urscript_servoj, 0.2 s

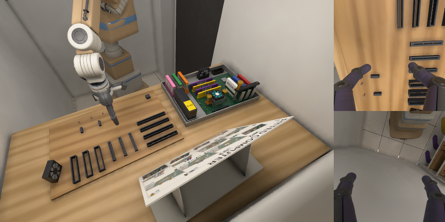R joints 153 4 -145 69 -85 71 35, 406 -243 380, 0 0 -100, 0 100 0, 126, tips 0 -74 146, 0 74 147. L joints -40 138 -29 81 -10 43 19, 321 635 98, -1 -1 -100, 26 97 -1, 73, tips 0 45 146, 0 -45 146. Torso joints 480. Base. Camera 416 1101 602, -41 -50 -76, -75 66 -3
servoj([2.6658, 0.0700, -2.5300, 1.2097, -1.4844, 1.2368, 0.6184]) # right
rq_move(0) # right
set_thumb([0.000, -0.074, 0.146]) # right
set_index([0.000, 0.074, 0.147]) # right
servoj([-0.6918, 2.4039, -0.5061, 1.4168, -0.1787, 0.7524, 0.3240]) # left
rq_move(107) # left
set_thumb([0.000, 0.045, 0.146]) # left
set_index([0.000, -0.045, 0.146]) # left
set_torso([0.480])
set_base([0.000, 0.000, 0.0000])

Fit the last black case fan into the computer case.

servoj([2.6678, 0.0714, -2.5283, 1.2123, -1.4859, 1.2364, 0.6188]) # right
servoj([-0.7437, 2.4056, -0.4655, 1.3627, -0.1624, 0.7699, 0.3082]) # left
rq_move(106) # left
set_thumb([0.000, 0.046, 0.146]) # left
set_base([0.000, 0.000, -0.0003])
